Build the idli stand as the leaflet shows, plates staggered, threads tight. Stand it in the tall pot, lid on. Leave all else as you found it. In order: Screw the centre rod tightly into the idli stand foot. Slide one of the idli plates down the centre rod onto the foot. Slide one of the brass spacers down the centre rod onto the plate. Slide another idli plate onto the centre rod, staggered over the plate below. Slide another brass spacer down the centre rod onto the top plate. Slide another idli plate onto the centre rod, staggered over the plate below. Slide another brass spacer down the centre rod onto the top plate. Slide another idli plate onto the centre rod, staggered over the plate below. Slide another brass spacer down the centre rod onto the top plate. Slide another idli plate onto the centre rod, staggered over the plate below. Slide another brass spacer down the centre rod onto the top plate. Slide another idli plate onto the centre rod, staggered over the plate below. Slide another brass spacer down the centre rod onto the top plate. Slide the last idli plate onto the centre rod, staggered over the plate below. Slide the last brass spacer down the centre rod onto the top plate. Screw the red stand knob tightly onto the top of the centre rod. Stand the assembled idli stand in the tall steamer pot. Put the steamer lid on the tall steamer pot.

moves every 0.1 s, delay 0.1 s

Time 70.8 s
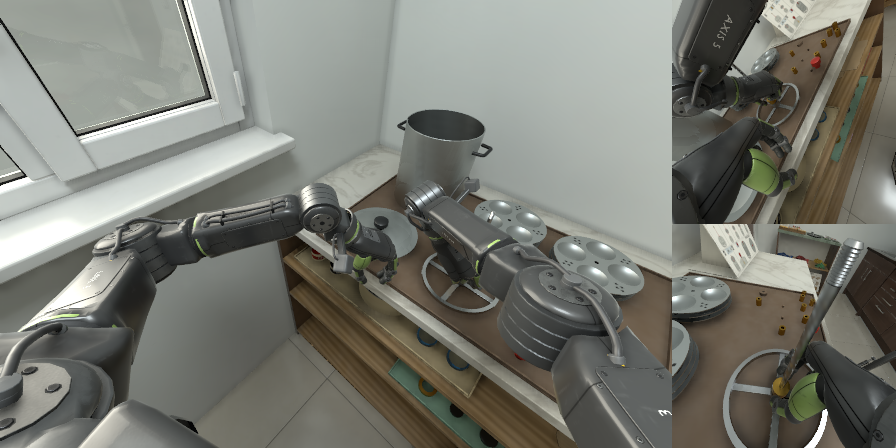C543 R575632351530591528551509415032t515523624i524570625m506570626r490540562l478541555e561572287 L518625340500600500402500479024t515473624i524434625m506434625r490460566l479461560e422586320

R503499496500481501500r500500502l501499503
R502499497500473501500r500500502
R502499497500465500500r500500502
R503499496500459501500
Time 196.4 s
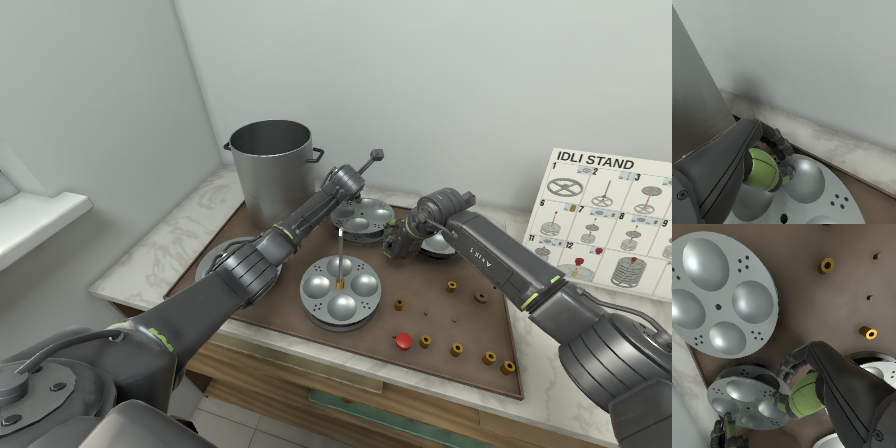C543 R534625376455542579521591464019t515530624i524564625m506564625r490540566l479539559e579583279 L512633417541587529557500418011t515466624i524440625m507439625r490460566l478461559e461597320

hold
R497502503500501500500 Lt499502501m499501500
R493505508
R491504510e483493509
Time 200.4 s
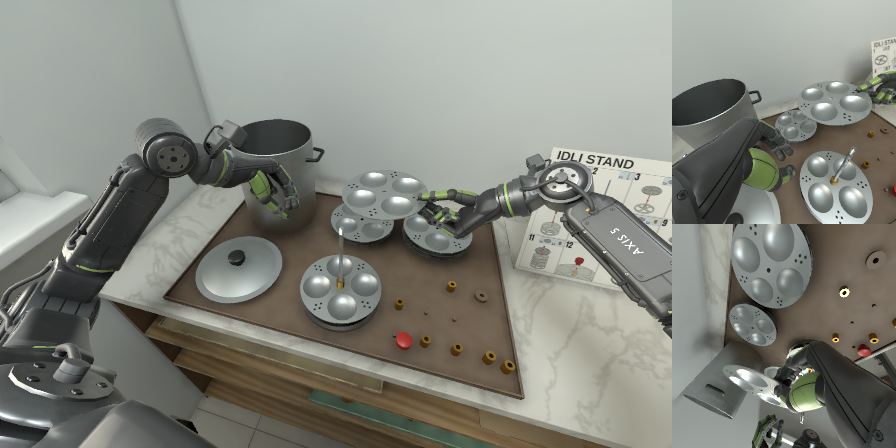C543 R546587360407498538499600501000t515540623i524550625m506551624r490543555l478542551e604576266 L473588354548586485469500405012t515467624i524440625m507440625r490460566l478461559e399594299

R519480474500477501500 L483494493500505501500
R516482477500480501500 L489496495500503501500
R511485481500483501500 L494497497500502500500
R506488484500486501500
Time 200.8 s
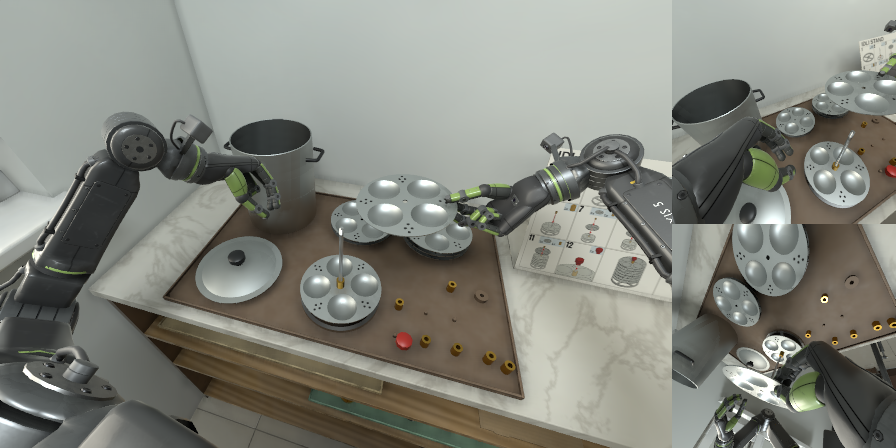C543 R553580348400498507498600500000t515540623i524550625m506551624r490543555l478542551e604570268 L466586352546587482463500407012t515467624i524440625m507440625r490460566l478461559e395592295

R497492488500491500500
R490495492500495500500
R487497494
R489499496
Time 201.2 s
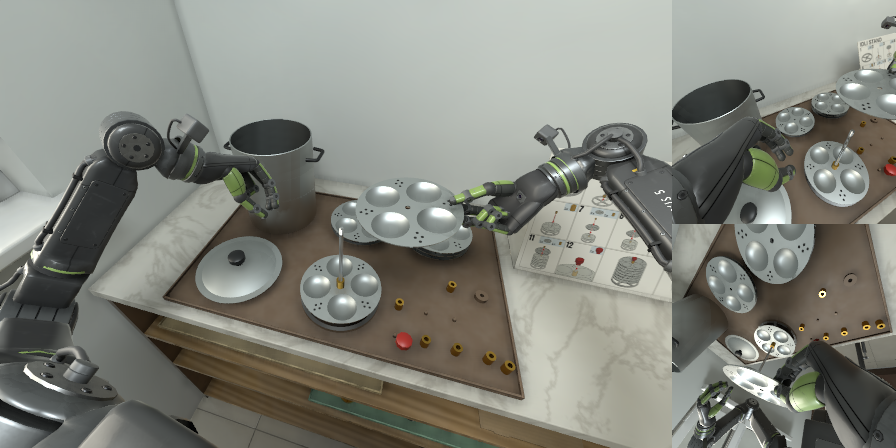C543 R551577344400498495498600500000t515540623i524550625m506551624r490543555l478542551e603568270 L466586352547586481462500407012t515467624i524440625m507440625r490460566l478461559e394592294

hold
R499499499
hold
hold
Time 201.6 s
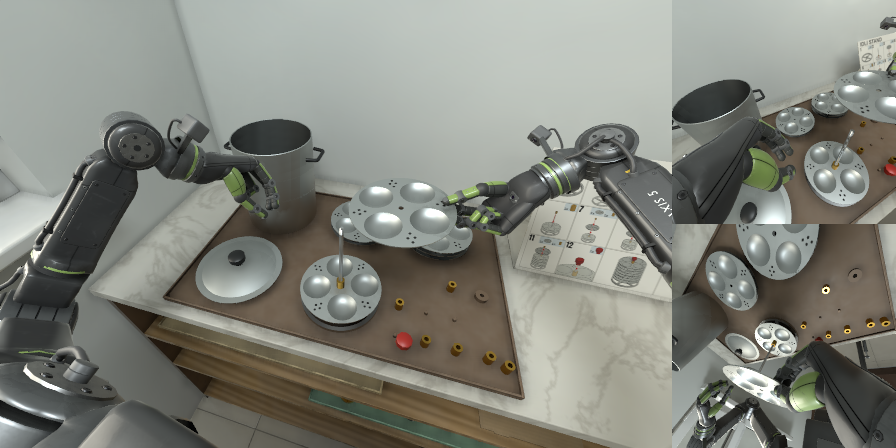C543 R549577344400498495498600500000t515540623i524550625m506551624r490543555l478542551e602568270 L466586352546586481462500407012t515467624i524440625m507440625r490460566l478461559e394592294

hold
R493499497
R485499496
R474499496
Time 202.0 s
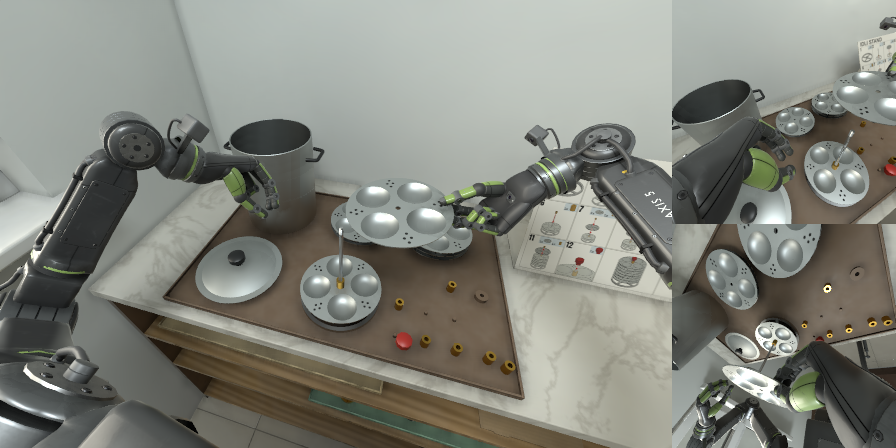C543 R546577343400498495498600500000t515540623i524550625m506551624r490543555l478542551e602569270 L466586352546587481462500407012t515467624i524440625m507440625r490460566l478461559e394592294

R466499496
R464499496
R467500496
R473502496i495484492m498485491
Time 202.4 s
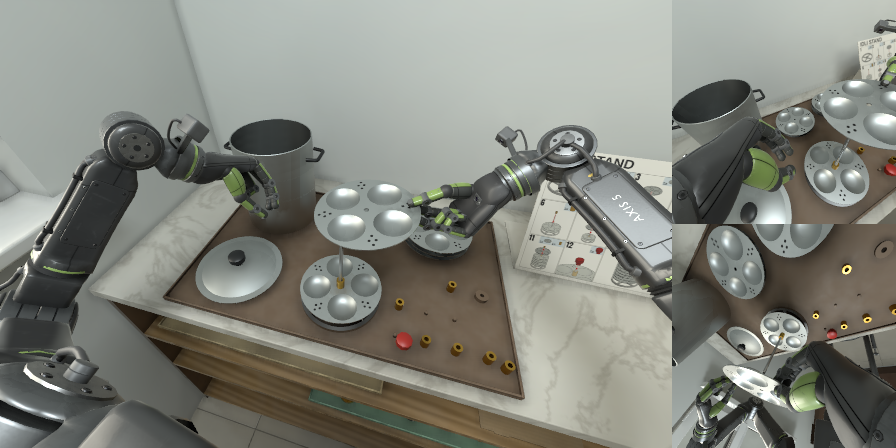C543 R532577342400498495498600500000t515540623i524550625m506551624r490543555l478542551e600571272 L466586352547586481462500407012t515467624i524440625m507440625r490460566l478461559e395592294

R479504497
R485504497
R491503497i494486493
R496501498
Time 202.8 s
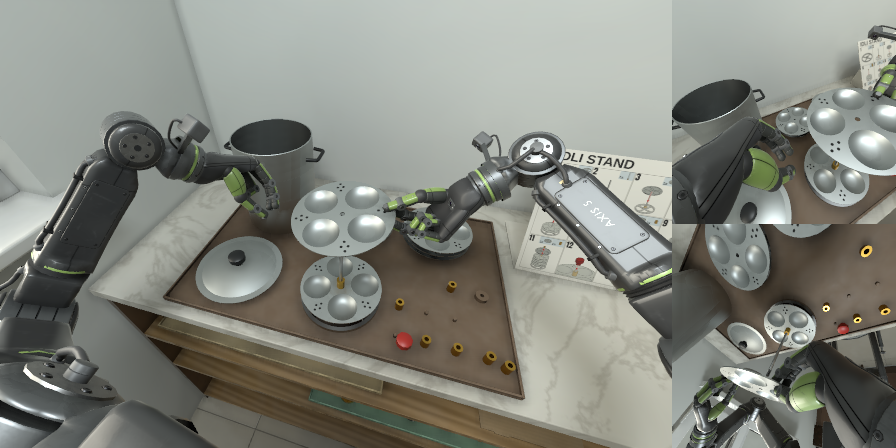C543 R523579342400498495498600500000t516539623i526550625m507551624r490543555l478542551e597573273 L466586352547586481462500407012t515467624i524440625m507440625r490460566l478461559e395592294

Ri495484492
Ri499480490
hold
Rt502535481i496483492m498486492
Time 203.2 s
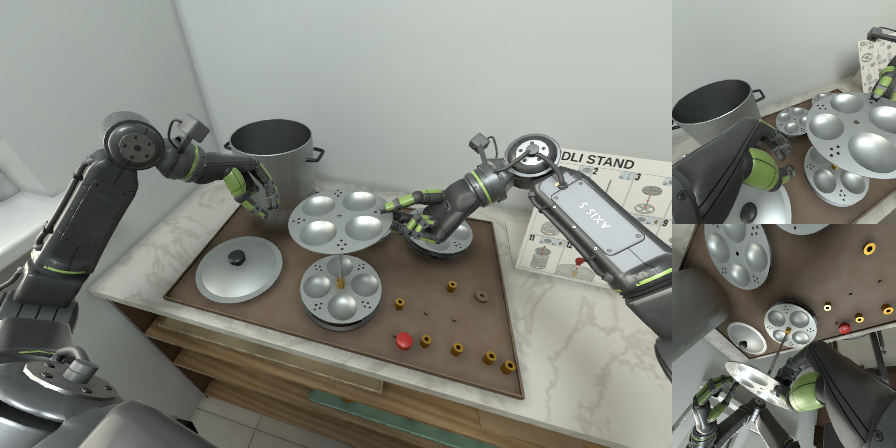C543 R522580342400498495498600500000t516540623i523551625m506550624r490543555l478542551e597573273 L466586352547586481462500407012t515467624i524440625m507440625r490460566l478461559e395592295

hold
hold
R501502499t502535480i495485493
R502505499
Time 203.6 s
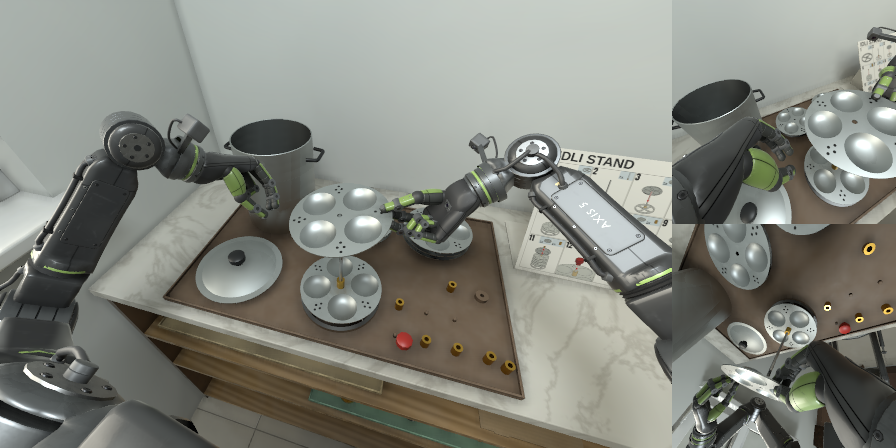C543 R522580342400498495498600500000t516539624i525550625m507551624r490543555l478542551e597573273 L466586352547586481462500407012t515467624i524440625m507440625r490460566l478461559e395592295

R502508499
R503510500i498482491
R502509500t503534481i498481490
R501507499
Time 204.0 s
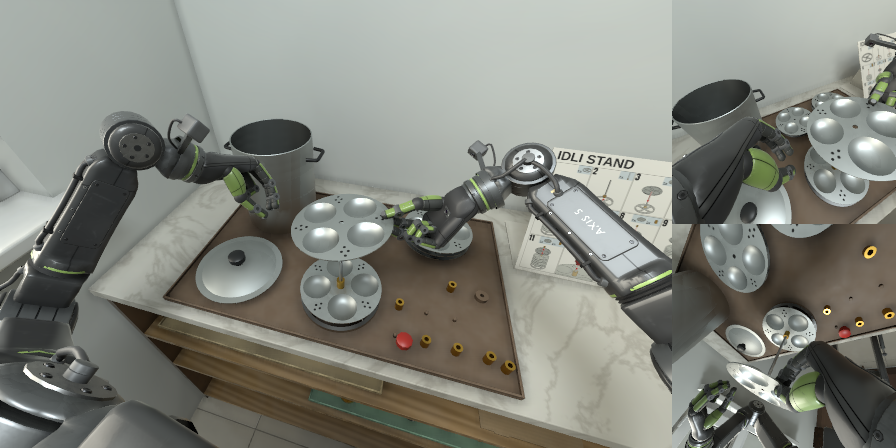C543 R523584342400498495498600500000t515540623i521551625m507551624r490543555l478542551e597575273 L466586352547586481462500407012t515467624i524440625m507440625r490460566l478461559e395592295

R501505498i497484492
R501504498
R501502499
R501501500
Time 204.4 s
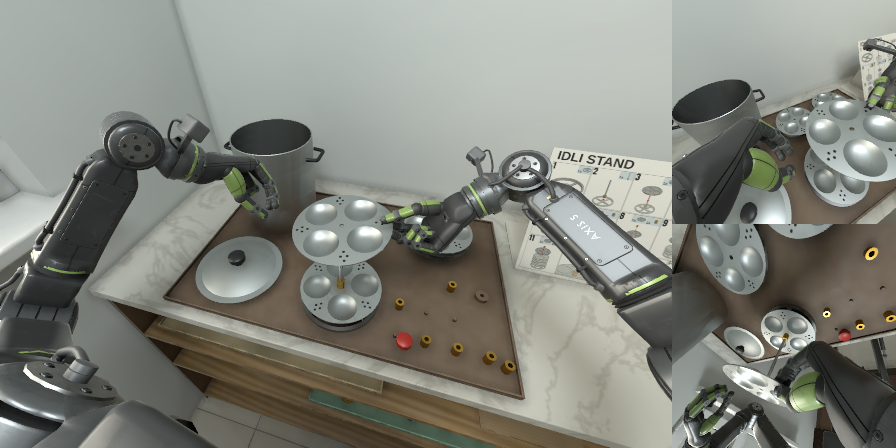C543 R523587342400498495498600500000t515540623i522551625m507551624r490543555l478542551e596576273 L466586352547586481462500407012t515467624i524440625m507440625r490460566l478461559e395592295

R500500499
R499500498
R499500497
R500500496
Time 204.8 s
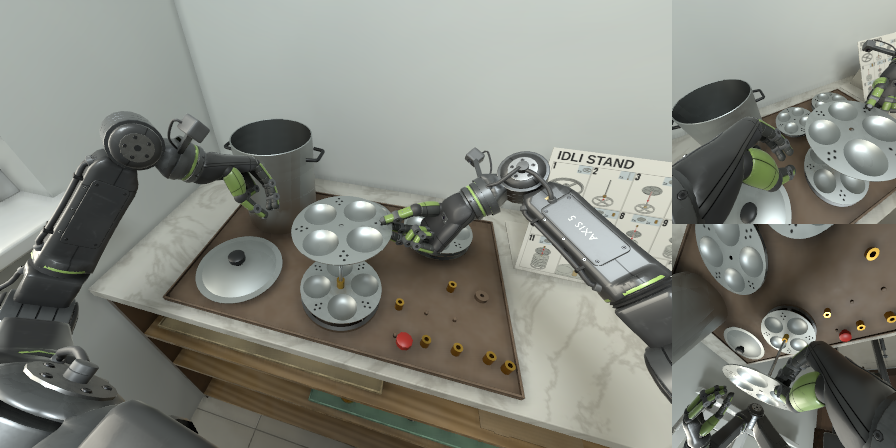C543 R523587343400498495498600500000t515540623i522551625m507551624r490543555l478542551e596577273 L466586352547586481462500407012t515467624i524440625m507440625r490460566l478461559e395592294

R502500497
R503500499
hold
R501500500
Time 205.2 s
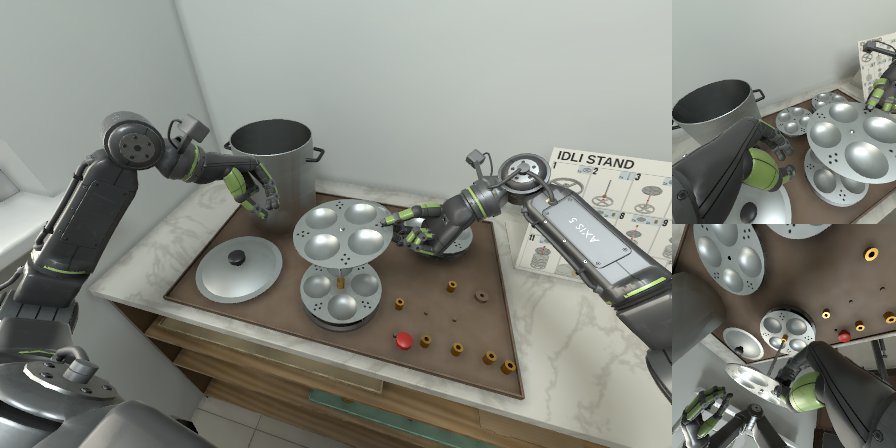C543 R524588342400498495498600500000t515540623i522551625m507551624r490543555l478542551e596577272 L466586352547586481462500407012t515467624i524440625m507440625r490460566l478461559e395592295

R500502500
R500504498
hold
hold
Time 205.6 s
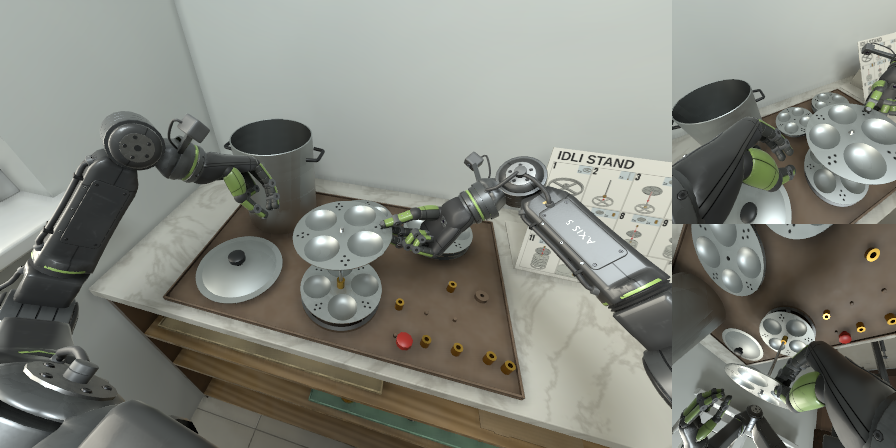C543 R523590342400498495498600500000t515540623i522551625m507551624r490543555l478542551e596578272 L466586352547586481462500407012t515467624i524440625m507440625r490460566l478461559e395592294

hold
R500506499500500499500
R500516499500500498500
R500528498501500497500
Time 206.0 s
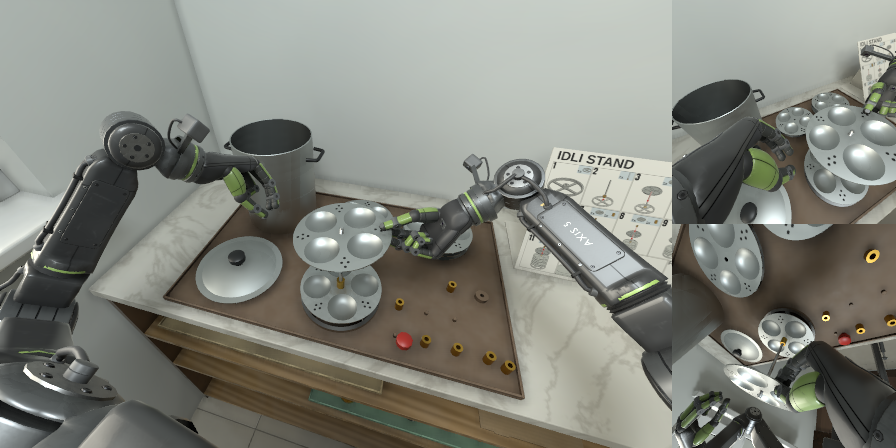C543 R523592343400499495499600500000t515540623i522551625m507551624r490543555l478542551e596578272 L466586352547586481462500407012t515467624i524440625m507440625r490460566l478461559e395592295

R500537498501500495500
R500542498500500494500t502534481m498484491
R500540499500500492500
R501538498501500488500
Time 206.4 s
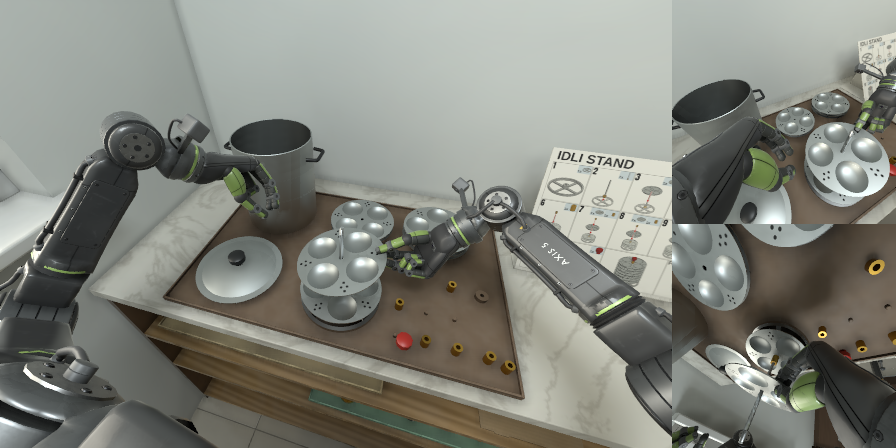C543 R523609343400507495507600500000t515540623i522551625m506551624r490543555l478542551e594583271 L466586352546586481462500407012t515467624i524440625m507440625r490460566l478461559e395592295

R500532498502500484500m499486492
R500524498501500483500 L501499498
R500515499501500484500
R500509499501500487500m497484490
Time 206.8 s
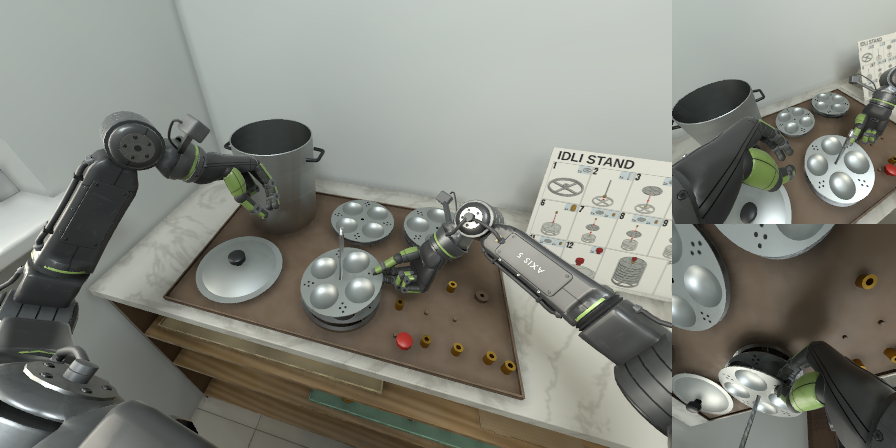C543 R523623343405530495530595502000t514540623i522551625m508551625r490543555l478542551e592583273 L466586352546586481462500407012t515467624i524440625m507440625r490460566l478461559e395592295

R500506498500500491500t501526488i498486494m497487493
Rt500509497i500495498m499495498
Rt500498500i500501500m500500499
Rt500496500i500503500m500502499
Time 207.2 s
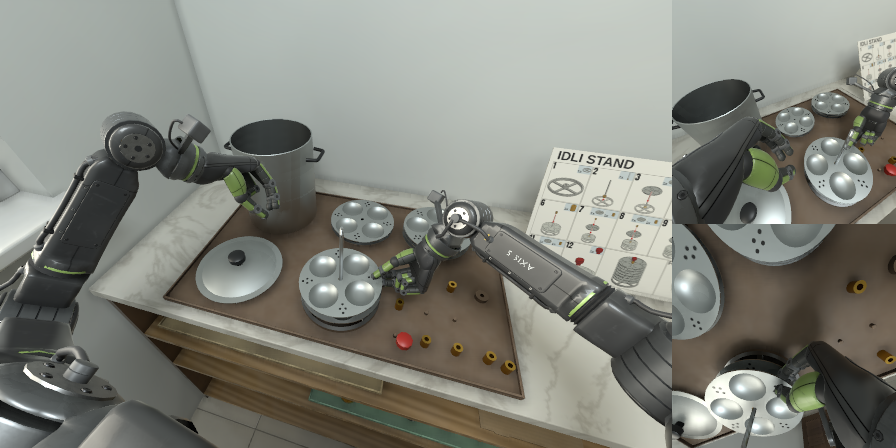C543 R523626343409540495540592502000t515540623i522552626m508552626r490543555l478542551e591580275 L466586352546586481462500407012t515467624i524440625m507440625r490460566l478461559e395592295

Rt500495500i500505500m500504499
Rt500492500i500509499m500509499r500499504l500498504
Rt500494501i501507500l500499503
Rt500498501i501504500m499507500r500498506l501498506
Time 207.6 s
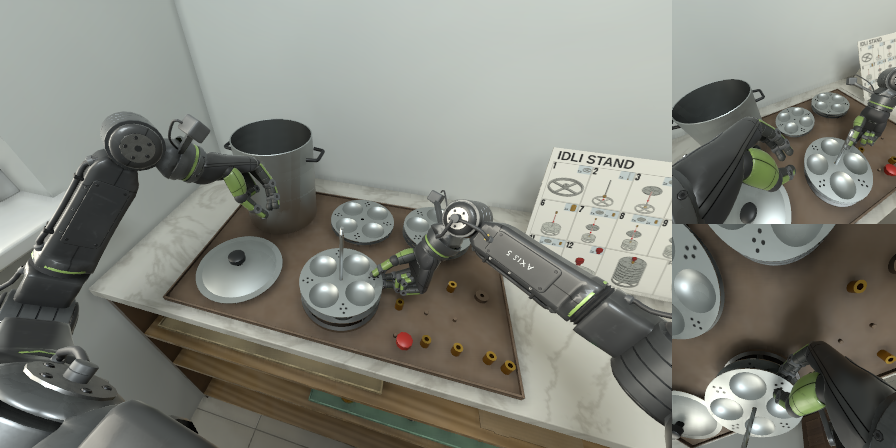C543 R523626342409540495540592502011t514533623i522559625m508559624r490542558l478541553e591580275 L466586352547586481462500407012t515467624i524440625m507440625r490460566l478461559e395592295

Rm499504501r500499503l500500503
Ri501500500m498503501l500500503
Rm498501501r500500502l500500502
hold
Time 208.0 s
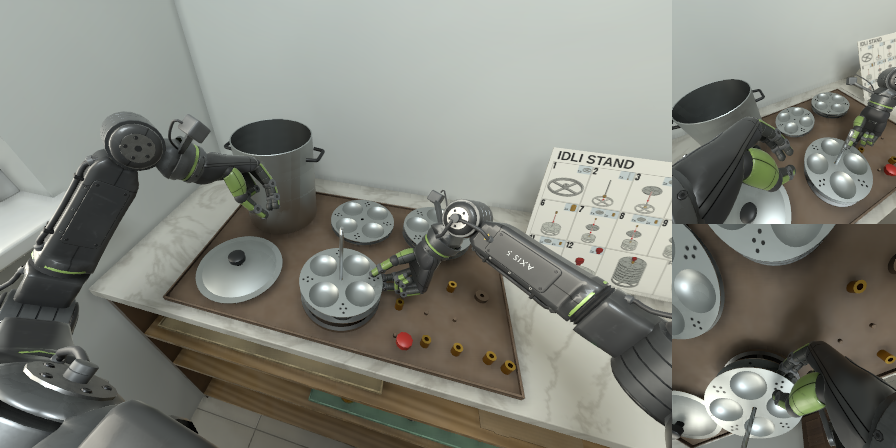C543 R523626343409540495540592502015t515532624i523561625m506564625r490541562l478540557e591580275 L466586352547586481462500407012t515467624i524440625m507440625r490460566l478461559e395592295

Rm499500501r500500502
R502499499r500500502l501500501
R509498499m500499501r500500502
R517496499r500500502
R523490499501500499500m501499500l500499501
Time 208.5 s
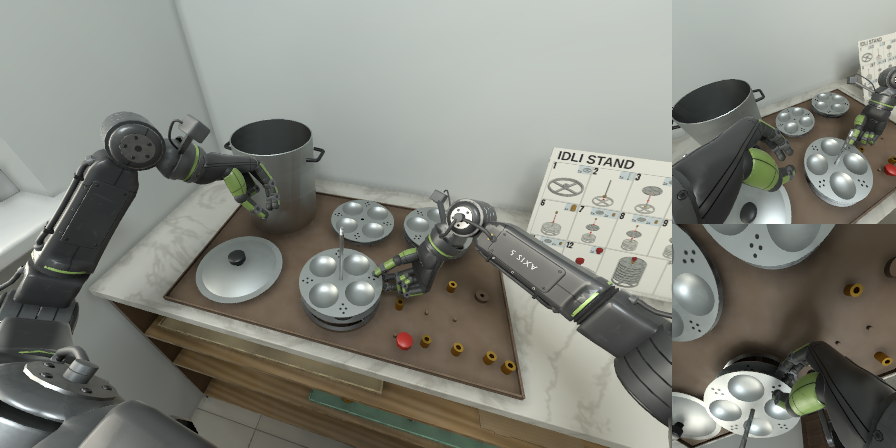C543 R526626343409540495540592502015t515532624i524561625m505563626r490540565l479540559e592580274 L466586352547586481462500407012t515467624i524440625m507440625r490460566l478461559e395592295

R526485498502499499500t500495500i500506500m501504499
R527487490508494497500
R529492481514487494500i500504500
R534496471521481490500
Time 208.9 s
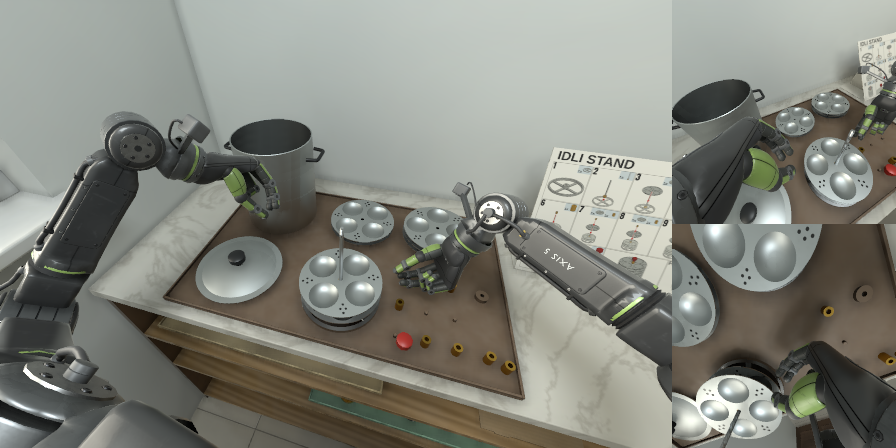C543 R537621340411545493543589513023t514528624i524566625m506566625r490540566l479539560e599577270 L466586352547586481462500407012t515467624i524440625m507440625r490460566l478461559e395592294

R538498464527478488500
R541500459529476487500
R541500458529475487500
R540499459529475487500
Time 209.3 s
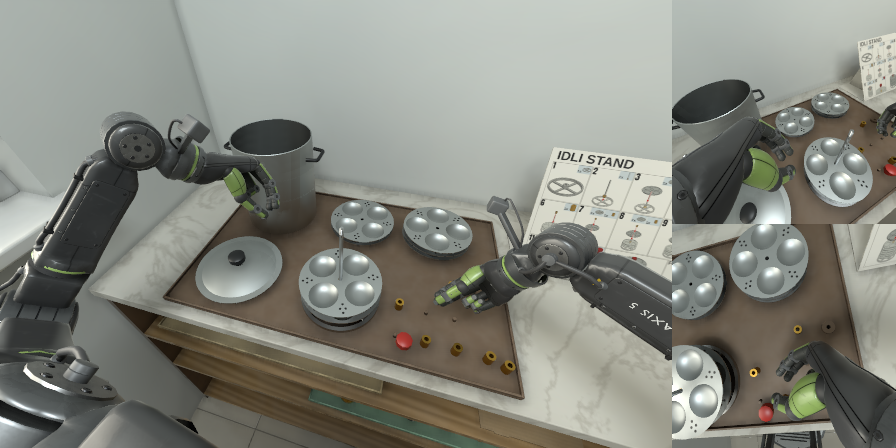C543 R555622324425565487546565560024t514527624i524567625m506567625r490540566l479539560e616576252 L466586352547586481462500407012t515467624i524440625m507440625r490460566l478461559e394592295

R538499460528476488500
R535500463525478489500
R531500467523481490500
R526501472520484491500
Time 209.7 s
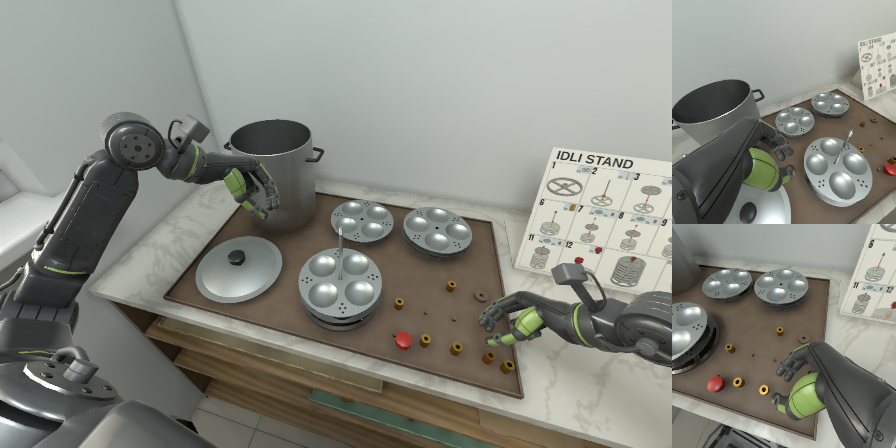C543 R572623308443582494528525593024t514527624i524567625m506567625r490540566l479539560e628573224 L466586352547586481462500407012t515467624i524440625m507440625r490460566l478461559e394593295

R522503477516486493500
R516508483511489495500
R510513489508493497500
R505515494
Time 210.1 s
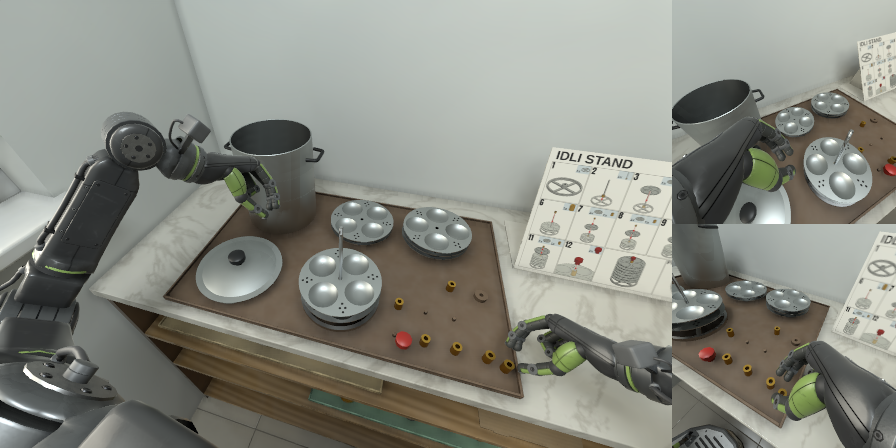C543 R581626300452588503511502599024t514527624i524567625m506567625r490540566l479539560e630570206 L466586352546587481462500407012t515467624i524440625m507440625r490460566l478461559e394593295

R501512497501499499500
R500506499
hold
hold
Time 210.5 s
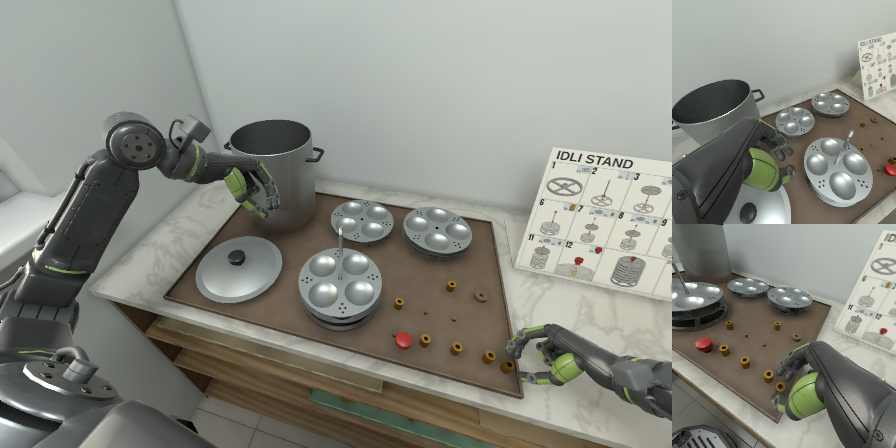C543 R582630299453588504509500600024t514527624i524567625m506567625r490540566l479539560e630570204 L466586352546587481462500407012t515467624i524440625m507440625r490460566l478461559e394592295

R499499499
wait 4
R499499500
hold
hold
hold
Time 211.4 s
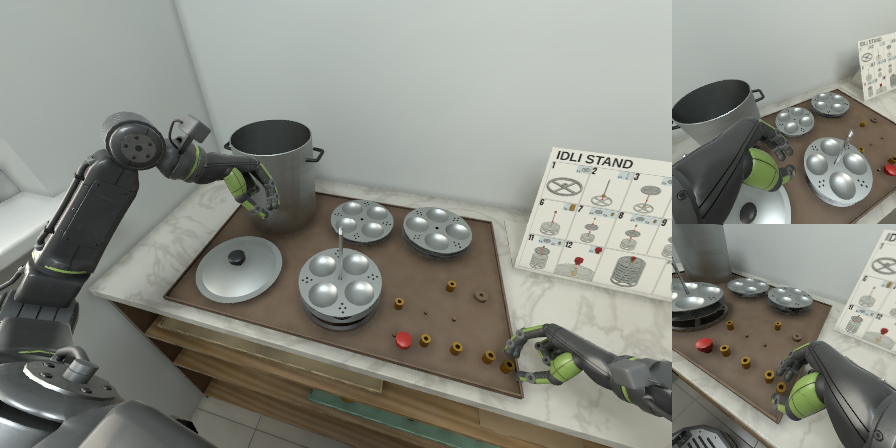C543 R581630299453588504509500600024t514527624i524567625m506567625r490540566l479539560e630571204 L466586352546587481462500407012t515467624i524440625m507440625r490460566l478461559e394592295

R500505501e500500505
R501510503
R501512503
R501512501t501505500i500496500m500495500
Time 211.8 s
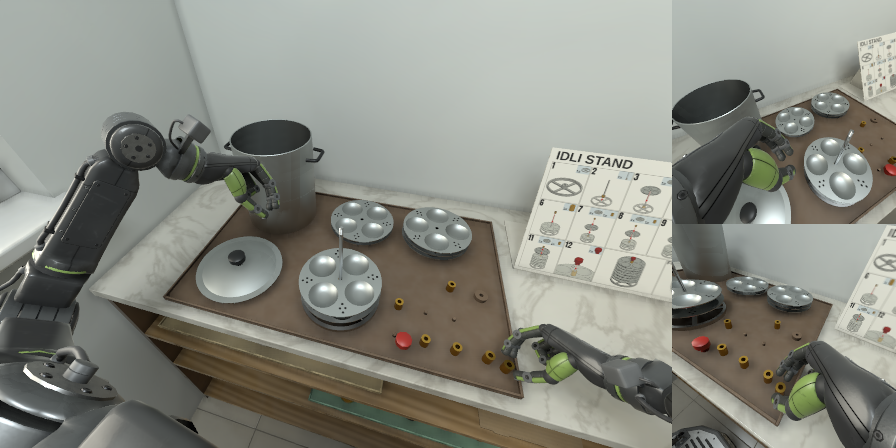C543 R582633301453588504509500600024t514527624i524567625m506567625r490540566l479539560e630571206 L466586352546587481462500407012t515467624i524440625m507440625r490460566l478461559e394593295

R501510500
R500508499t500505500i500495500m500495500
R500504499t500504500i500495500m500495500
Rt500504500i500495500m500495500
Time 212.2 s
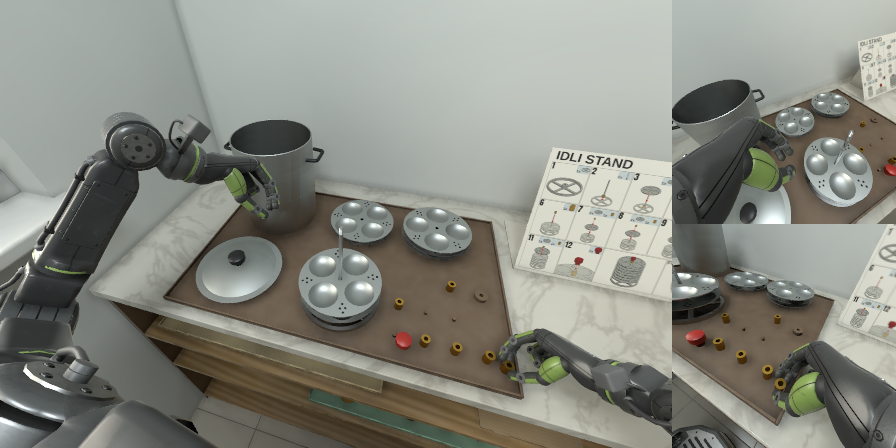C543 R582638301453588504509500600014t515533624i524562625m506561625r490540566l479539560e629573207 L466586352546587481462500407012t515467624i524440625m507440625r490460566l478461559e394593295

Rt500501500i500499500m500499500
Rt500505498i499499499m500499499r500500499l500500499
Rt501510497i499497499m500497498r500500497l501500497
Rt501511496i499495498m500495497
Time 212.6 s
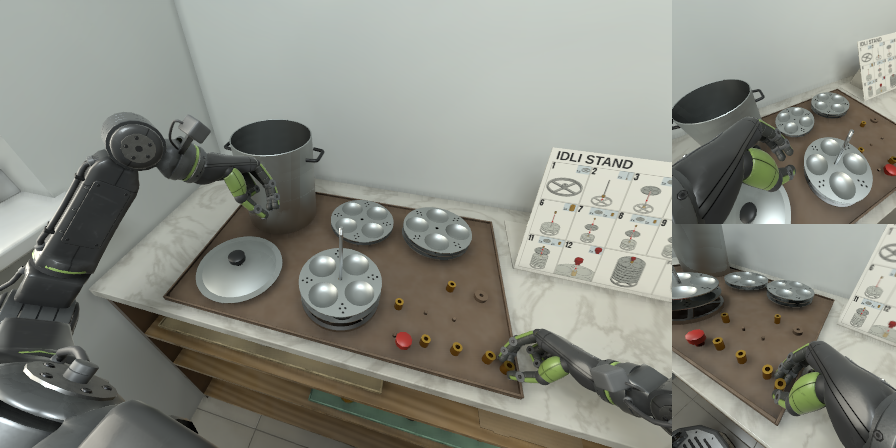C543 R582638301453588504509500600012t515534624i524561625m506560625r490540566l478539559e629573207 L466586352546587481462500407012t515467624i524440625m507440625r490460566l478461559e394593295

Rr500500497l501501497
Rt501510497i499493498m500494498r500500497l501500497
R500497499i499494498r500500497l500500498
R500490499r500500497l500500498
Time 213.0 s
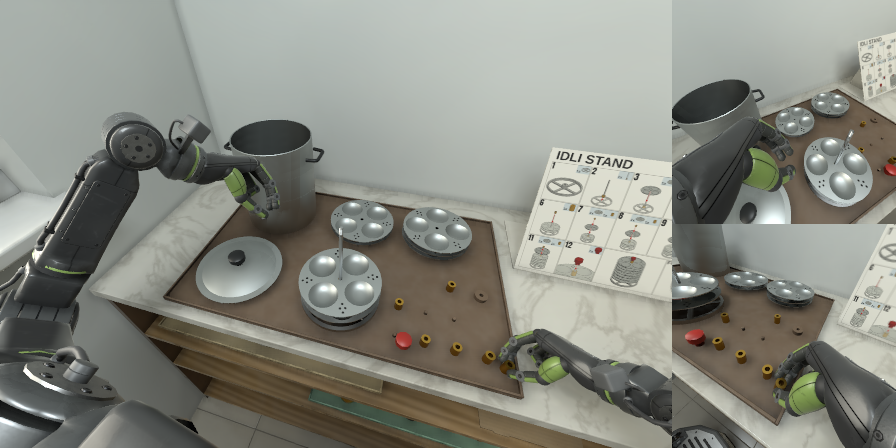C543 R582638301453588504509500600010t515535624i524560625m506559625r490540561l479539555e629573207 L466586352546587481462500407012t515467624i524440625m507440625r490460566l478461559e394593295

R499481500
R496472501500502500500i499495499r500501497l500501498
R491466503499503499500
R480462510499505498500
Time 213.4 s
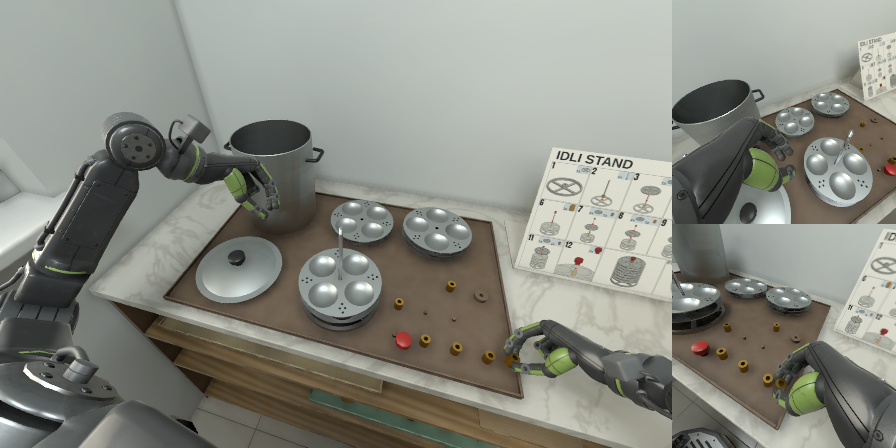C543 R581629301454588505511500599010t515535624i524560625m506559625r491541558l479540553e629571206 L466586352546587481462500407012t515467624i524440625m507440625r490460566l478461559e394593295

R468460518499507497500t500510497r499501499l500501499
R457460524499507497500
R450461527499507497500e491505563
R447462529500508497500r500501499l500501499e484500572
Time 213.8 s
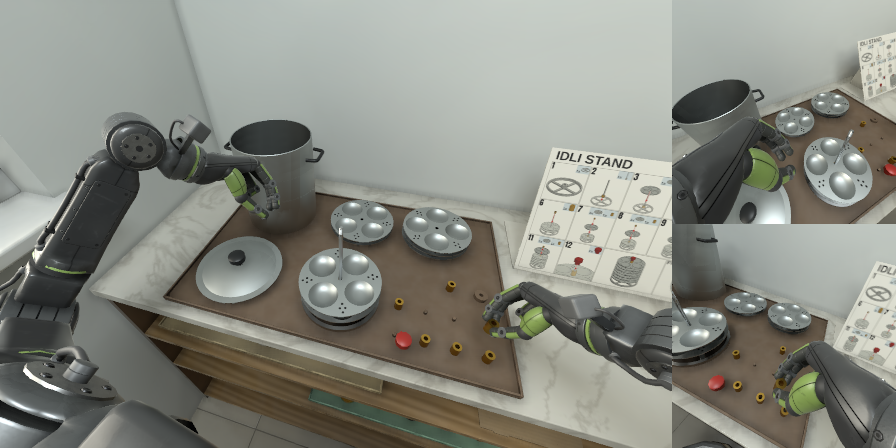C543 R566612310458590508520501598010t515535624i524560625m506559625r490542557l478541552e629572219 L466586352546587481462500407012t515467624i524440625m507440625r490460566l478461559e394593295

R447464529500508497500
R448464528499507497500
R449462527499507497500
R450461526499508497500
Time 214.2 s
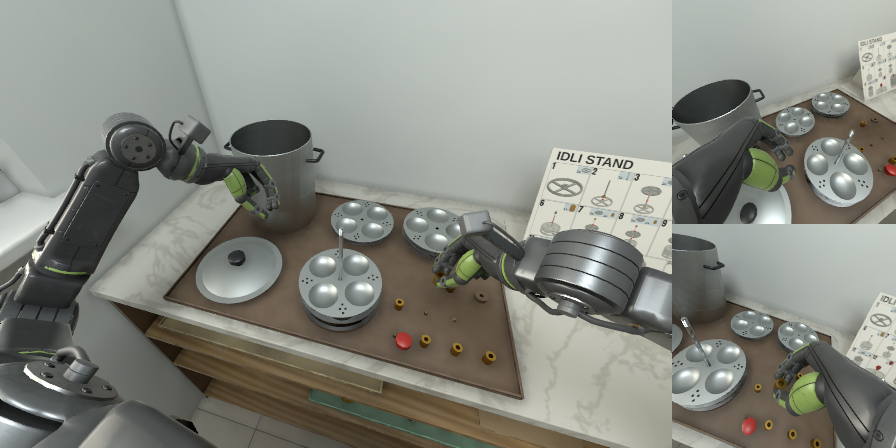C543 R542596324463592512532501595010t515535624i524560625m506559625r490542556l478542551e619570251 L466586352546587481462500407012t515467624i524440625m507440625r490460566l478461559e395593295

R452461525500508497500
R455467522500506498500
R459476518500504498500
R465487513500503499500
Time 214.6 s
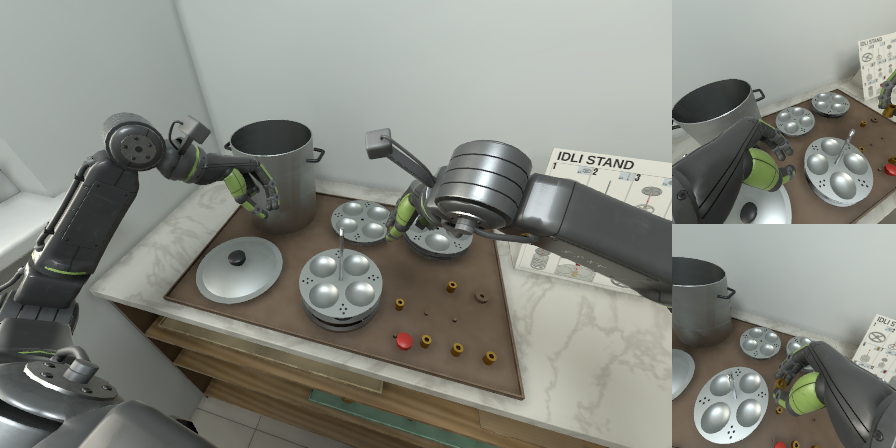C543 R522581335468594514541501591010t515535624i524560625m506559625r490542556l478542551e598558275 L466586352547586481462500407012t515467624i524440625m507440625r490460566l478461559e395593294

R471497508
R478501505
R486501503
R494500500
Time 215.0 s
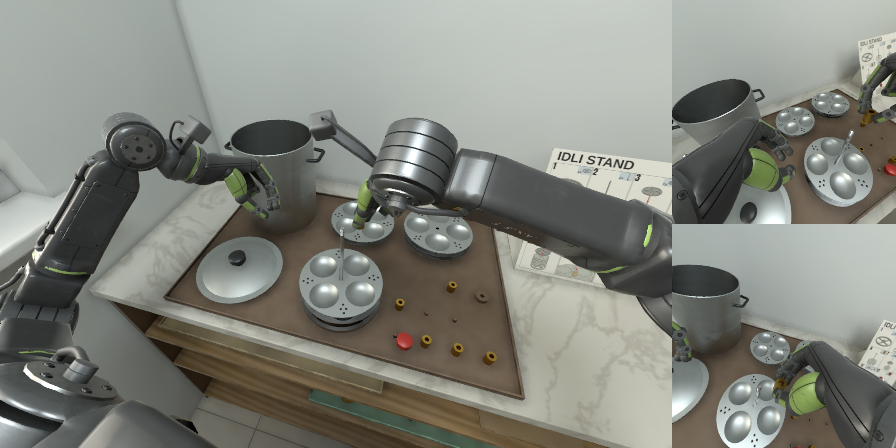C543 R510580339469594514543501590010t515535624i524560625m506559625r490542556l478542551e585554283 L466586352546587481462500407012t515467624i524440625m507440625r490460566l478461559e395593294

hold
hold
hold
hold
hold
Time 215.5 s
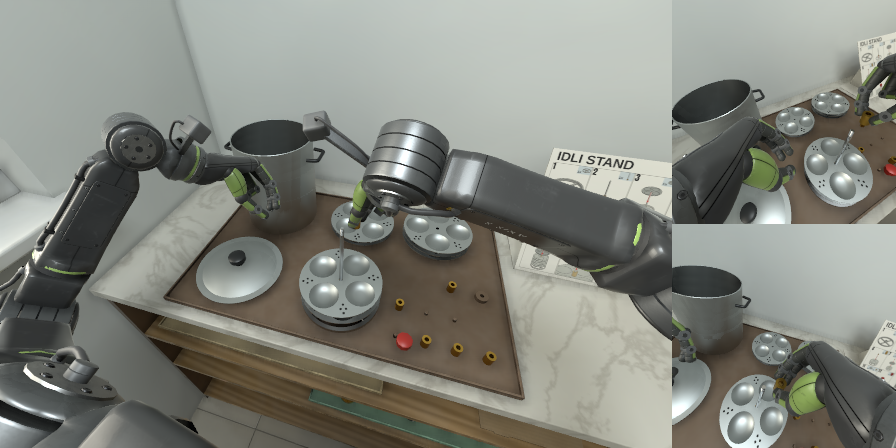C543 R509580339469594515543500590010t515535624i524560625m506559625r490542556l478542551e583554283 L466586352546587481462500407012t515467624i524440625m507440625r490460566l478461559e395593295

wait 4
R493502501501500500500
R486505503
R487506502501500500500
R491505501
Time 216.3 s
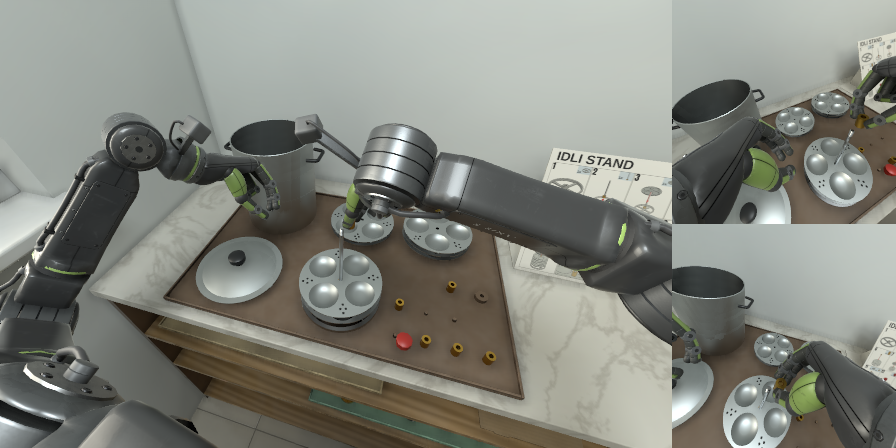C543 R506581340468594515543500590010t515535624i524560625m506559625r490542556l478542551e580554284 L466586352546587481462500407012t515467624i524440625m507440625r490460566l478461559e395593295

R496505500
R500505498
hold
hold
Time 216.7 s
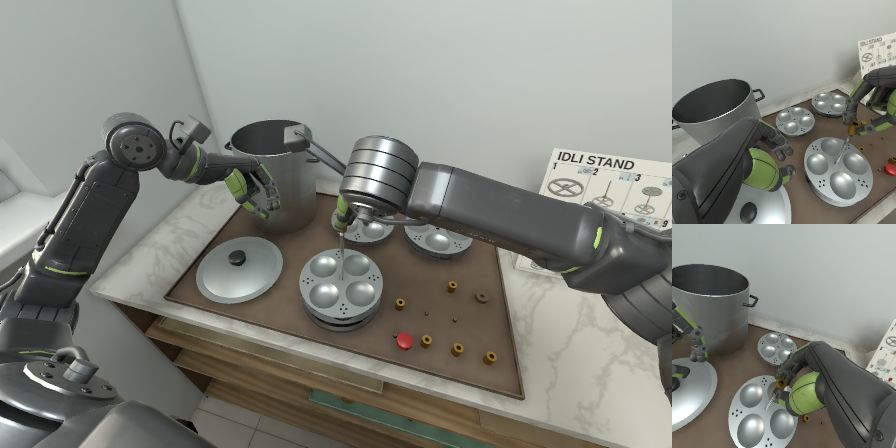C543 R503584341469594516543499590010t515535624i524560625m506559625r490542556l478542551e579556285 L466586352547586481462500407012t515467624i524440625m507440625r490460566l478461559e395593294

R500499499
hold
R500500498
R501504498
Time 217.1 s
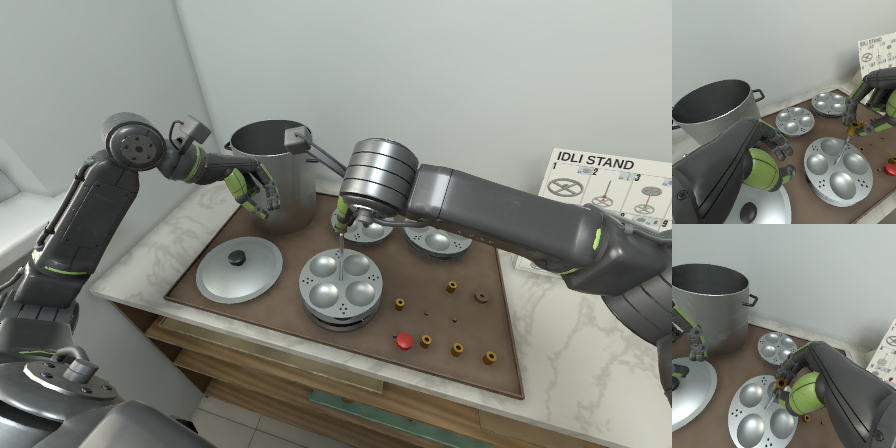C543 R503584341468594516543499590010t515535624i524560625m506559625r490542556l478542551e579556285 L466586352547586481462500407012t515467624i524440625m507440625r490460566l478461559e395593295

R501510498
R501520499
R501530499
R501541498e499526498
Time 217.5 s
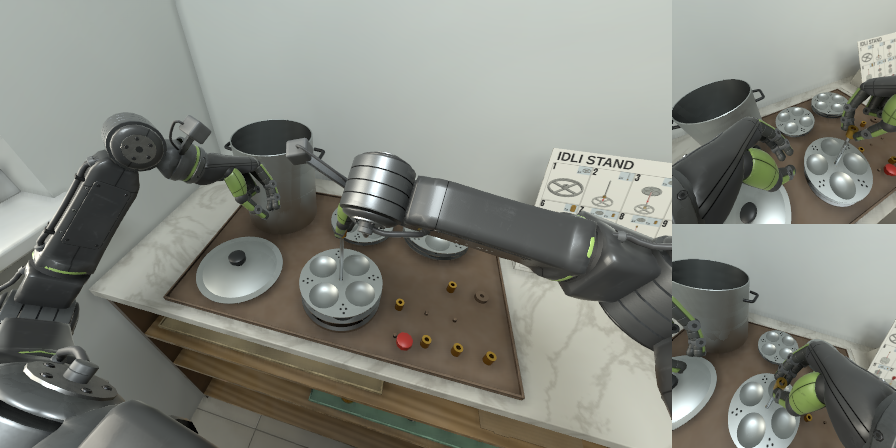C543 R503589341468594516543499590010t515535624i524559625m506559625r490542556l478542551e579558285 L466586352546586481462500407012t515467624i524440625m507440625r490460566l478461559e395593295

R501545498e501530496
R501545498
R501540498
R501531498
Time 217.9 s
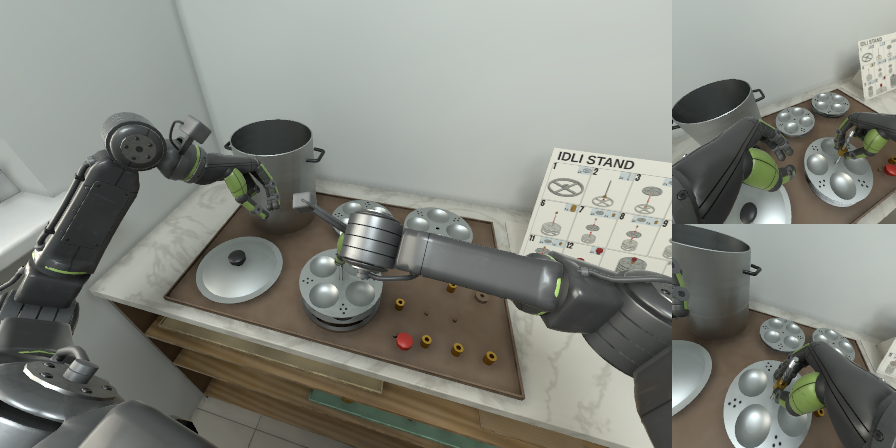C543 R503609341469594516543499590010t515535624i524559625m506559625r490542556l478542551e580570283 L466586352547586481462500407012t515467624i524440625m507440625r490460566l478461559e395593294

R500522498
R500514499
R501508499t500507499i499496499m500495498
R501503498t500502499i500499499m500498499
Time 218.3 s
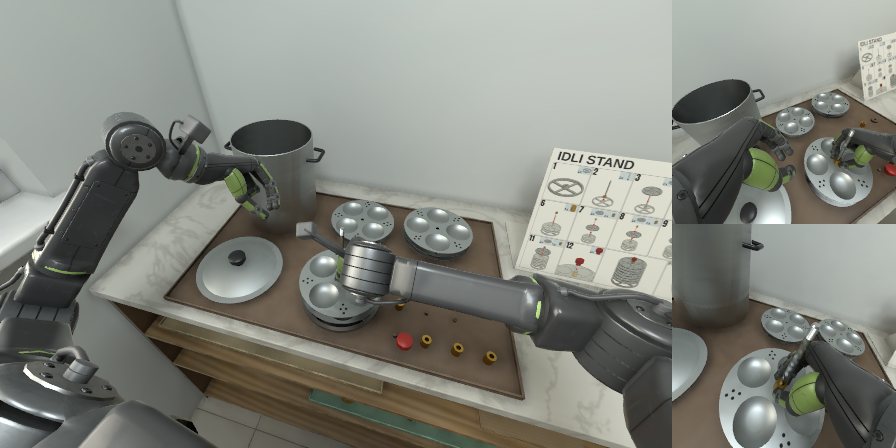C543 R503620341469594516543499590010t515535624i524559625m506559625r490542556l478542551e579575282 L466586352547586481462500407012t515467624i524440625m507440625r490460566l478461559e395592294

Rt500499500i500501500m500501500
Rt500497500i500503500m500504500
Rt500495500i500505500m500505500
R500498499t500494500i500507500m500507500r500500503l501498502
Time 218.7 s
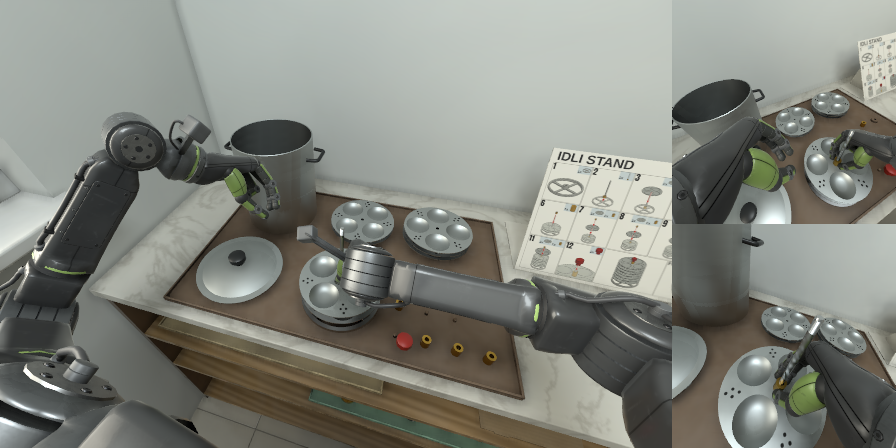C543 R504621341469594516543499590013t515533624i524561626m506561625r490542556l478542551e580576282 L466586352546586481462500407012t515467624i524440625m507440625r490460566l478461559e395592295

Rt500496500i500505500m500504500r500499504l500499503
Ri500502500r500500505l501498505
Rr500500504l500499503
Rr500500503
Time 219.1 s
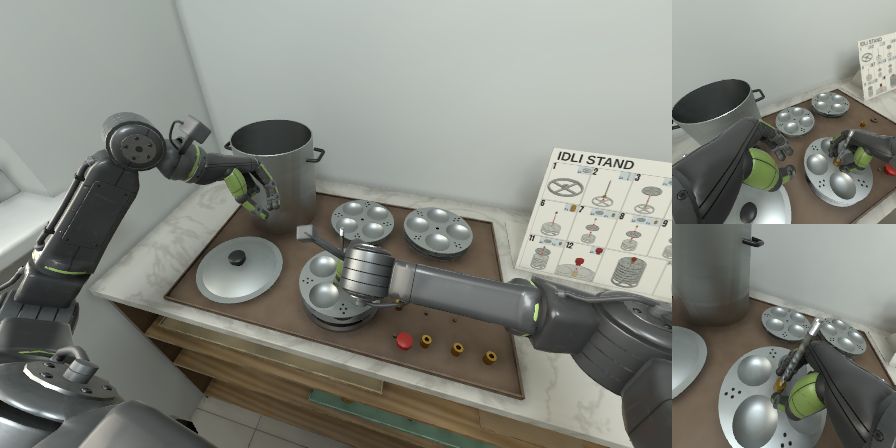C543 R503621341469594516543499590025t515528624i524567625m506567625r490542560l478540554e579576282 L466586352546586481462500407012t515467624i524440625m507440625r490460566l478461559e395592295

Rr500500502l500500502
Rr500500502
hold
R502498498r500499501l500500502
R508493495r500499501
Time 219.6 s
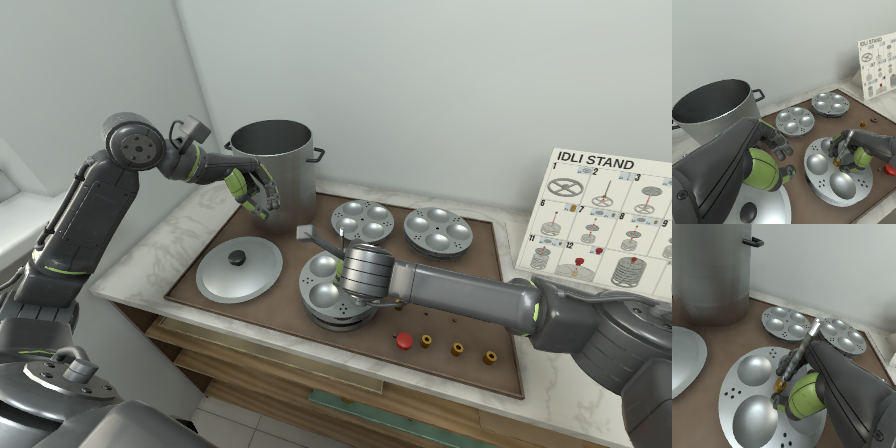C543 R503621341469594516543499590025t515527624i524567625m506567625r490542564l478540558e579576282 L466586352547586481462500407012t515467624i524440625m507440625r490460566l478461559e395592295

R514488492r500499501
R515488492r500499501l501500501
R513490493
R508494496
